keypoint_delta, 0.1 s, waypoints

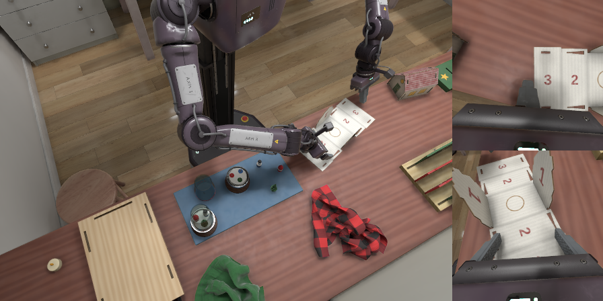R 348 953 499, 59 75 30, 46 0 -89, 104. L 543 935 694, 24 92 -31, -79 0 -61, 0. Base. Camera 970, -1 89 45, 100 1 0

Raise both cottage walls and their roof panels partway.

R498508501501503499498503497 L500500500497501497504501503 B499501500
